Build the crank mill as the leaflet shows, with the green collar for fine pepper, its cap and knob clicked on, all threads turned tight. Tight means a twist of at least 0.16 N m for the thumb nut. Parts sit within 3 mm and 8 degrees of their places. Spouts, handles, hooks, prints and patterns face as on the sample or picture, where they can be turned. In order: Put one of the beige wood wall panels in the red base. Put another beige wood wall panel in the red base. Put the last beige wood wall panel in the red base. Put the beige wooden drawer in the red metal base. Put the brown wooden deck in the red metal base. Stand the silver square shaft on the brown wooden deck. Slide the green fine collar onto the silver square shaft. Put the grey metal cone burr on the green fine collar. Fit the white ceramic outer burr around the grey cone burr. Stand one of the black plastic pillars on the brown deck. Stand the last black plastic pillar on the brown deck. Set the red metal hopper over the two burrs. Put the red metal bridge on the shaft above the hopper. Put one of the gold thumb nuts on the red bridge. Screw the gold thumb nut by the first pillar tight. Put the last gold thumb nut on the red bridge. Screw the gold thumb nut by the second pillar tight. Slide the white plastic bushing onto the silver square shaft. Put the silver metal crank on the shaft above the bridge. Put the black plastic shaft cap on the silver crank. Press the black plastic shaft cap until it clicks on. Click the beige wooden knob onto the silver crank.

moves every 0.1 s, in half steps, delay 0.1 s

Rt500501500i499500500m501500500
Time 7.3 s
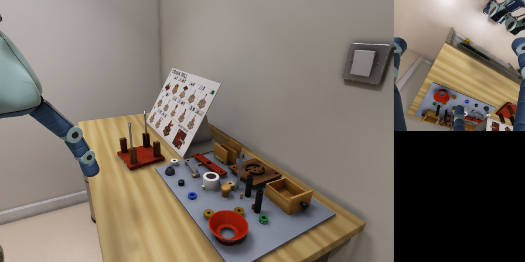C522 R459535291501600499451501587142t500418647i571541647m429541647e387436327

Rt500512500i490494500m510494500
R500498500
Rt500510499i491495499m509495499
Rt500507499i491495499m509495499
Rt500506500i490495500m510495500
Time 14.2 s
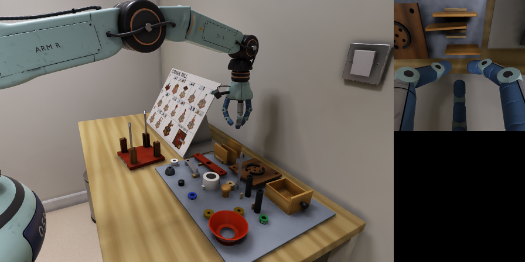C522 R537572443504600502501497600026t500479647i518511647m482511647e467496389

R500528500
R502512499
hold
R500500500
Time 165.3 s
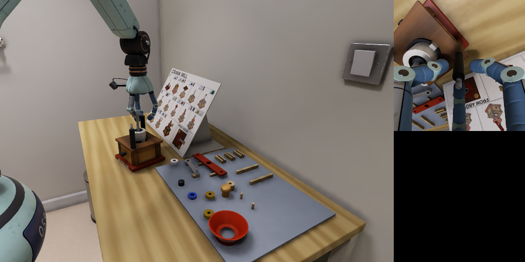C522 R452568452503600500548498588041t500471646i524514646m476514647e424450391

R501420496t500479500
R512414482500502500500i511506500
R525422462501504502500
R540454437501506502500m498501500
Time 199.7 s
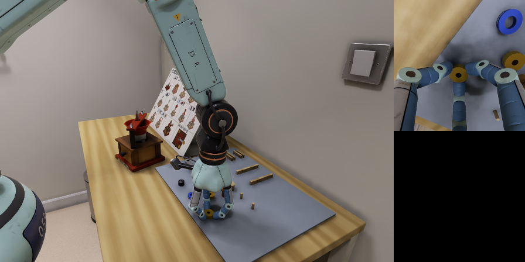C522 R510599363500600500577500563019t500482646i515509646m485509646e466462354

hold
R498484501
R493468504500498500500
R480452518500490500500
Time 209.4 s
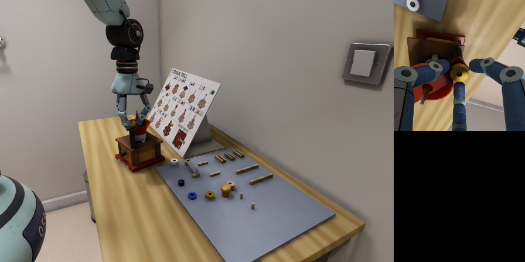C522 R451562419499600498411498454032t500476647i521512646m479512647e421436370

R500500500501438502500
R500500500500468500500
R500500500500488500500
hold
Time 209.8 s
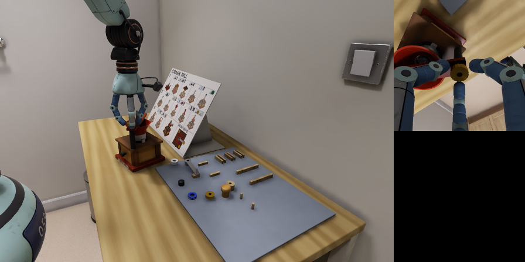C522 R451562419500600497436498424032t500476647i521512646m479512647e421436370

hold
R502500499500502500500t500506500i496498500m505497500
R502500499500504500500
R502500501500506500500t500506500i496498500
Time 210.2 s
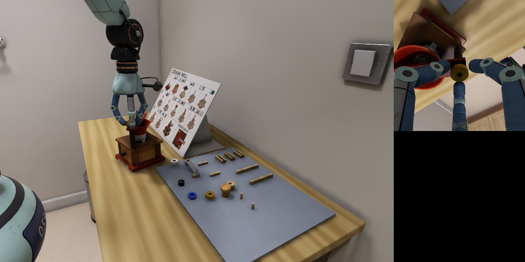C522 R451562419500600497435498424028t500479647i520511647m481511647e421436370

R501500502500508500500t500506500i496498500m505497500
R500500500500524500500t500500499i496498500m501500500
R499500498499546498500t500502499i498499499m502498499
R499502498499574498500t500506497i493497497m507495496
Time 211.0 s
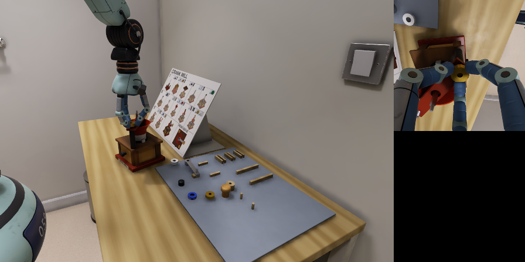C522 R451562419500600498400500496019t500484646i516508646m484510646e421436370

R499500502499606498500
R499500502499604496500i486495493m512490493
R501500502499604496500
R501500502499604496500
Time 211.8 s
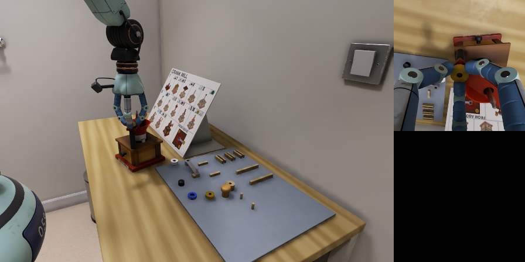C522 R451563419499600497496503600019t500483647i516507646m484509646e421436370

R503500503501604496500i486496494
R502500501501604496500
R502500501499604496500
R502500501499604498500
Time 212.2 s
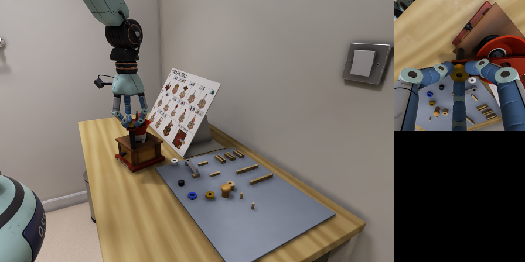C522 R451563419500600498568502574019t500483647i516508646m484509646e421436370

R504500501499604498500
R504500501499604496500
R502500501499606496500
R502500499499604496500
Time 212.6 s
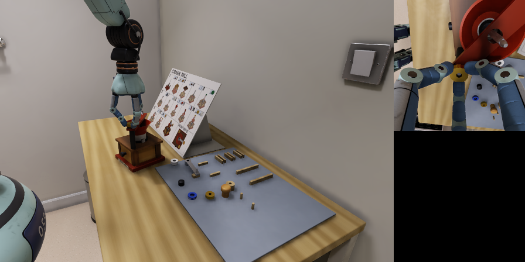C522 R451563419500600497600500504019t500483647i515508646m484508646e421436370

R504500499499602496500
R502500499499604496500
R502500499499606496500
R501500498499604498500
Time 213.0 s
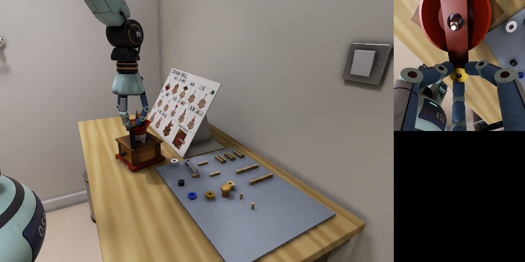C522 R451563419500600497574498433019t500483647i515508646m483508646e421436370

R501500498499604498500
R499500498499604496500
R500500500499602496500
R500500500499584498500
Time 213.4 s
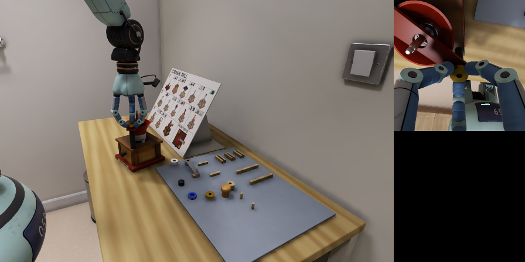C522 R451563419500600498506498400019t500483646i515508646m483509646e421436370

R500500500499560498500
R500500500499532498500
R500500500500510500500
hold
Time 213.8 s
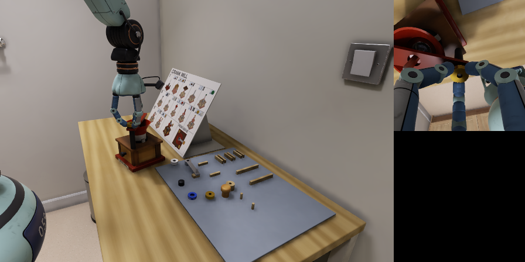C522 R451563419500600498469498405019t500484646i515509646m483509646e421436370

hold
R498498501498498501500t500509496i491496496m511493495
R498496501498494501500t500503499i497499499m504498499
R498498499500480500500t500499500i501500500m499501500
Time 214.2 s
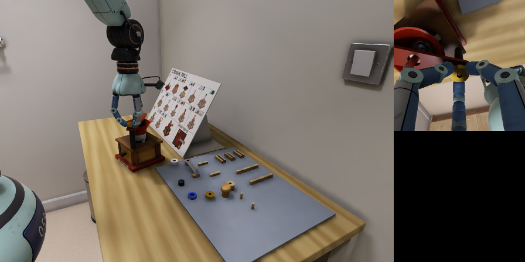C522 R451563419499600497470497405020t500483646i515509646m483509647e421436370

R498498499502464499500t500497500i502501500m497501500
R500498500501444502500t500495499i504502499m496502499
R500500500501426502500t500494500i505503500m496503500
R500500500501410502500t500495500i504502500m498502500
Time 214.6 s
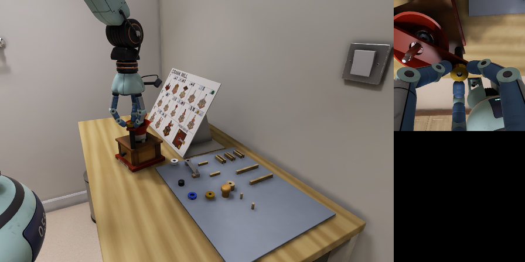C522 R451562419500600498502498400027t500479646i518510646m480511646e421436370

R500500500501398504500t500498500
R500500500501394504500
R500500500501394504500
R500500500501394502500
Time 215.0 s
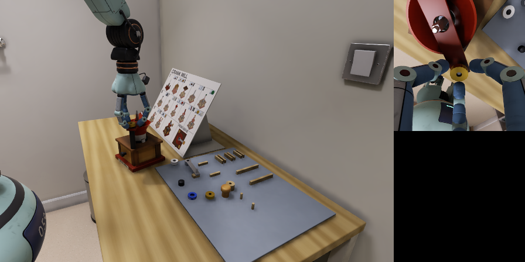C522 R451562419500600498570499428033t500476646i521512646m479512647e421436370

R500500500501392502500
R500500500501394504500
R500500500501392504500
R500500500501392504500
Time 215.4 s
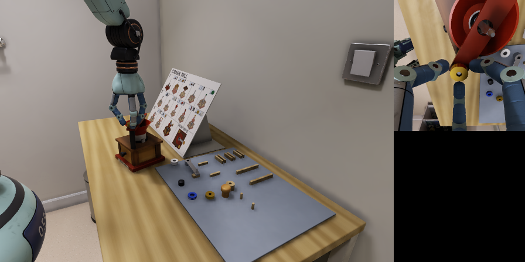C522 R451562419500600498600500501033t500476646i521512646m479512647e421436370

R500500500501394504500
R501500502501394504500
R501500502501392502500
R500500500501392502500
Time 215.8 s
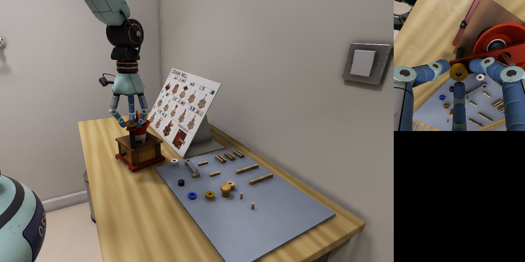C522 R451562419499600498569502572033t500476646i521512646m479512647e421436370

R500500500501392504500
R500500500501392504500
R500500500501392502500
R499500498501394502500
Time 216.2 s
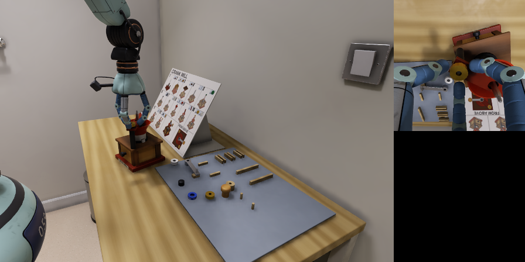C522 R451562419500600498495502600033t500476646i521512646m479512647e421436370

R499500498501394504500
R500500500501392504500
R500500500501392502500
R500500500501394502500
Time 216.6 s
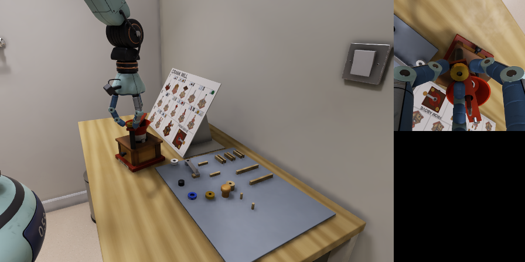C522 R451562419500600498425501566033t500476646i521512646m479512647e421436370

R500500500501394504500
R500500500501392504500
R500500500501392502500
R500500500501392502500
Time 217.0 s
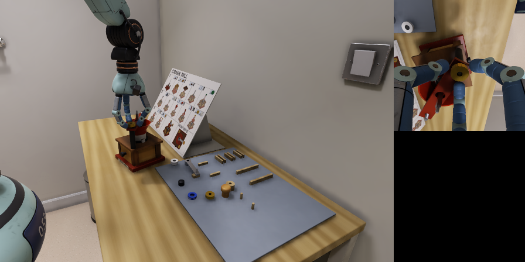C522 R451562419500600498400499492033t500476646i521512646m479512647e421436370

R500500500501398504500
R500500500501414504500
R500500500501438502500
R500500500500466500500
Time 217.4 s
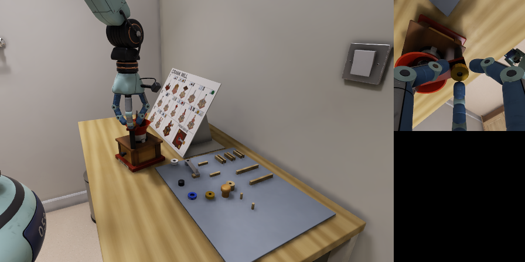C522 R451562419499600497428498430033t500476646i521512646m479512647e421436370

hold
hold
R500500500500502500500t500504500i496498500m504498500
R500502500500504500500
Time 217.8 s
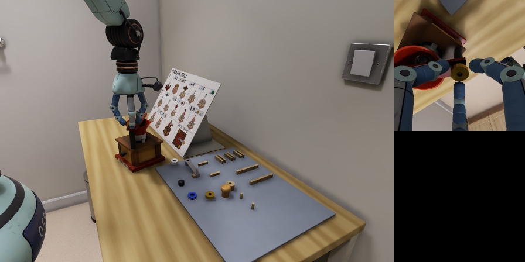C522 R451562419500600497435498424033t500476646i521512646m479512647e421436370

R500502500500506500500t500504500m505498500
R500500500500508500500t500504500i496498500m505497500
R500500500500524500500t500504500i496498500m504497500
R500500500499546498500t500502500i496498500m500500499
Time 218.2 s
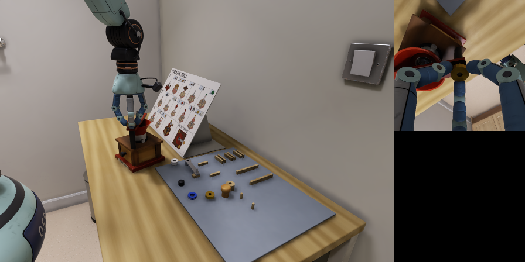C522 R451562419500600497430498428023t500481647i517510647m483510647e421436370

R500500500499572498500t500503498i496498498m505497497
R500502500499592498500t500509496i489494494m513492493
R500502500499602496500t500514493i483491490m518489490
R500500500499606496500t500514493i482490489m519489489
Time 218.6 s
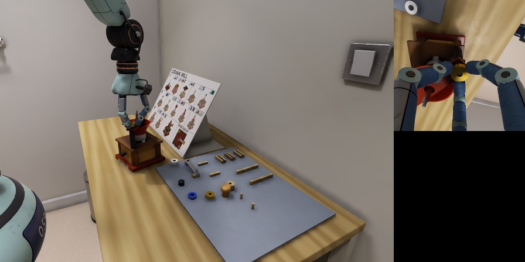C522 R451563419499600498403499477020t500482646i516509646m485509646e421436370

R500500500499606496500
R500500500499606498500m518491490
R500498500499604498500
R500498500499604496500
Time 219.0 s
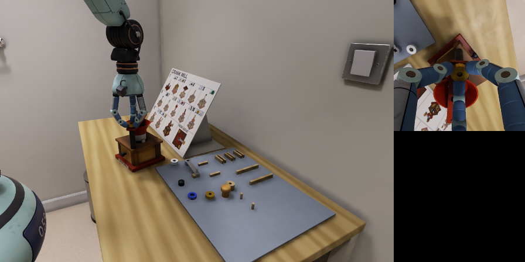C522 R451563419500600498415501553019t500482646i516508646m485508646e421436370

R500500500499604496500
R500500500499604498500
R500500500499606498500
R498500501499604496500
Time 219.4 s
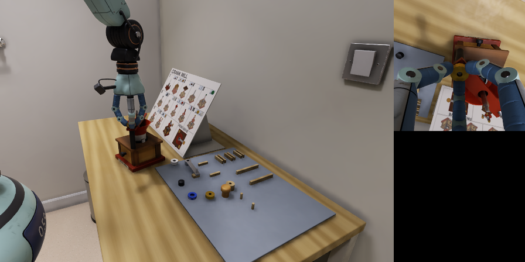C522 R451563419500600498477502597019t500482646i516508646m486508646e421436370

R498498501499604496500
R501498502499604498500
R501500502499604498500
R501500502499604498500
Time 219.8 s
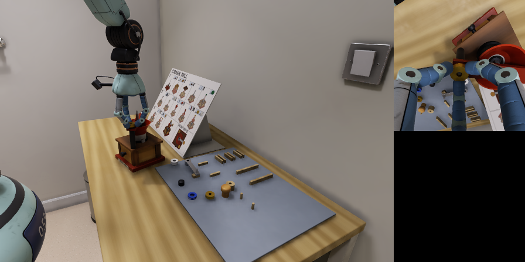C522 R451563419500600498553502585019t500482646i516508646m485508646e421436370

R501498502499602498500
R501498502499604496500
R501500502499606496500
R501500502499604498500
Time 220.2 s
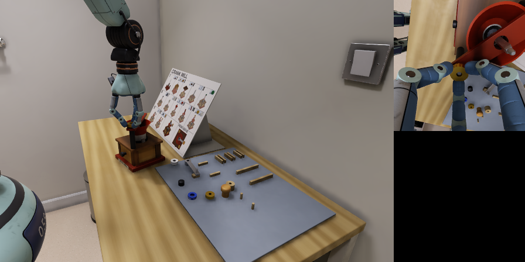C522 R451563419500600498597501524019t500482646i515508645m485508646e421436370

R501498502499604498500
R501498502499606496500
R501500502499602496500
R501500502499604496500
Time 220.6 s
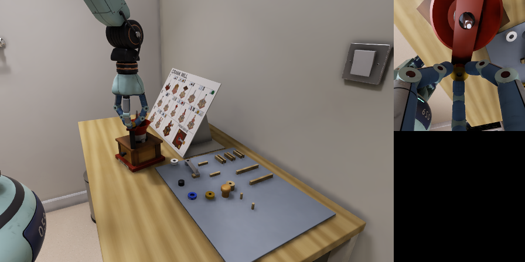C522 R451563419500600498586499449019t500482646i515508645m485508646e421436370

R502498501499606496500
R502500501499604496500
R501500502499604496500t500514493m519493490
R502498501499600498500
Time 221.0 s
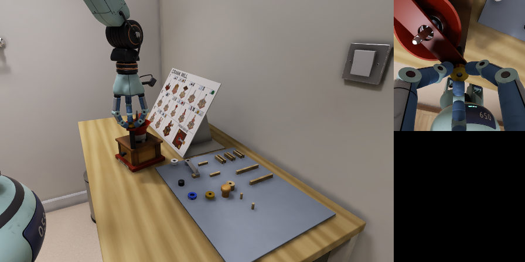C522 R451563419500600497525497403019t500482646i515509646m485508646e421436370

R502498499499582498500
R502500499499560498500
R502500499499532498500
hold
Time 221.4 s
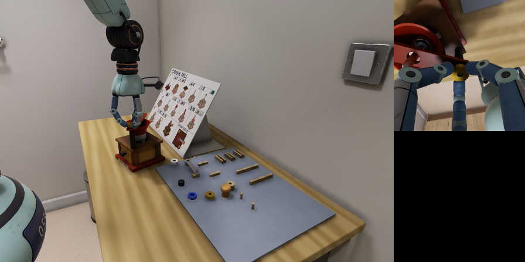C522 R451563419499600498470498404019t500483645i515509646m485509646e421436370

hold
R502498499t500510496i487492493m514494493
R502496499500494500500t500503499i495497498m505498498
R502496499500480500500t500499500i501500500m499500500
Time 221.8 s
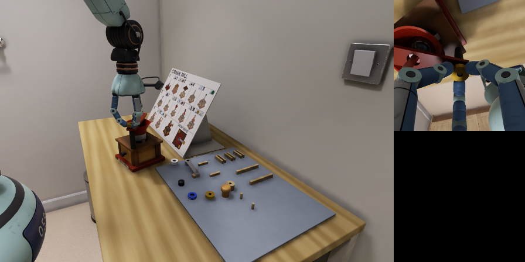C522 R451563419500600497469497405019t500482646i516509646m485509646e421436370

R502498499500462500500t500497500i503501500m498502500
R500498500501442502500t500496500i504502500m497502500
R500498500501424504500
R502500499501410504500t500499500i501501500
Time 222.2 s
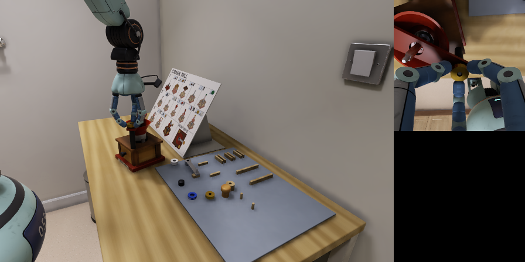C522 R451562419500600497502497400027t500479646i519510646m481510647e421436370

R500502500501398502500t500499500i501501500m498502500
R500500500501394502500t500499500
R500500500501392504500t500498500i501501500
R500500500501392504500
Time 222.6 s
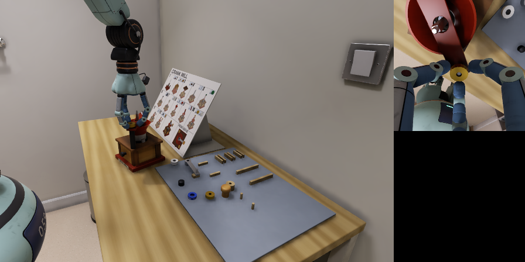C522 R451562419500600497570498429030t500477646i520511646m479512647e421436370

R500500500501394504500i501501500
R500500500501392504500
R500500500501392504500
R500500500501394504500
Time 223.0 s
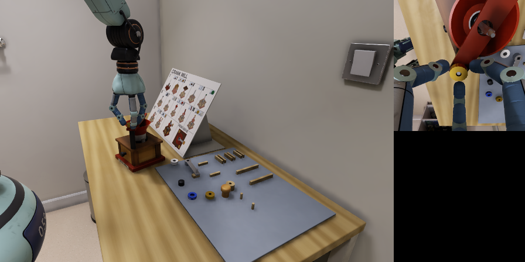C522 R451562419500600497600500501032t500476646i521512646m479512647e421436370

R500500500501394504500
R500500500501392502500
R500500500501392502500
R500500500501394504500
